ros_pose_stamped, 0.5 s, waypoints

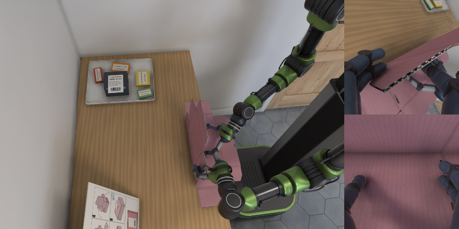R 455 -37 20, 83 1 -56, 5 -100 7, 112, tips 0 -65 145, 12 63 147, -12 64 146. L 512 108 149, 38 -69 -62, -56 -70 44, 49, tips 0 34 146, 12 -33 147, -12 -31 146. Base. Camera 720 469 1123, -10 -52 -85, -99 13 4
right_pose: {position: {x: 0.4547, y: -0.0368, z: 0.0196}, orientation: {x: 0.881, y: 0.038, z: 0.470, w: 0.018}}
right_gripper: {position: 0.1116}
right_thumb: {thumb_x: 0.0000, thumb_y: -0.0650, thumb_z: 0.1447}
right_index: {index_x: 0.0115, index_y: 0.0629, index_z: 0.1466}
right_middle: {middle_x: -0.0115, middle_y: 0.0644, middle_z: 0.1455}
left_pose: {position: {x: 0.5124, y: 0.1080, z: 0.1489}, orientation: {x: 0.874, y: -0.213, z: 0.294, w: 0.323}}
left_gripper: {position: 0.0487}
left_thumb: {thumb_x: 0.0000, thumb_y: 0.0340, thumb_z: 0.1458}
left_index: {index_x: 0.0115, index_y: -0.0329, index_z: 0.1468}
left_middle: {middle_x: -0.0115, middle_y: -0.0307, middle_z: 0.1465}
base: {forward: 0.0000, left: 0.0000, turn_left: 0.000}

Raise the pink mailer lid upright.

right_pose: {position: {x: 0.4602, y: -0.0375, z: 0.0062}, orientation: {x: 0.944, y: 0.042, z: 0.326, w: 0.018}}
right_gripper: {position: 0.0961}
right_thumb: {thumb_x: 0.0000, thumb_y: -0.0610, thumb_z: 0.1467}
right_index: {index_x: 0.0115, index_y: 0.0630, index_z: 0.1461}
right_middle: {middle_x: -0.0115, middle_y: 0.0534, middle_z: 0.1485}
left_pose: {position: {x: 0.5700, y: 0.1455, z: 0.1352}, orientation: {x: 0.829, y: -0.088, z: 0.329, w: 0.443}}
left_gripper: {position: 0.0499}
left_thumb: {thumb_x: 0.0000, thumb_y: 0.0339, thumb_z: 0.1457}
left_index: {index_x: 0.0115, index_y: -0.0332, index_z: 0.1469}
left_middle: {middle_x: -0.0115, middle_y: -0.0327, middle_z: 0.1465}
base: {forward: -0.0003, left: 0.0006, turn_left: 0.000}
